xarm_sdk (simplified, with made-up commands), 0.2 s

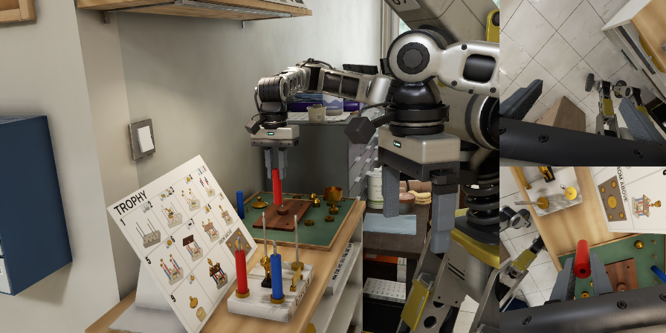R 392 -219 228, 0 0 -100, 80 -60 0, 21. L 342 344 304, 0 0 -100, 0 -100 0, 110. Base. Camera 629 843 535, -15 -96 -25, -98 17 -6
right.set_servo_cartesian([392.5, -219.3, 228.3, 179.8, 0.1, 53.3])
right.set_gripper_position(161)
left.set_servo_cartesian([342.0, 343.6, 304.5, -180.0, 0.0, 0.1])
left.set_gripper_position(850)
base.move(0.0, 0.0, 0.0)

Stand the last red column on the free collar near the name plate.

right.set_servo_cartesian([387.9, -166.3, 244.2, 180.0, -0.1, 53.4])
right.set_gripper_position(100)
left.set_servo_cartesian([341.8, 343.7, 304.9, -180.0, 0.0, 0.1])
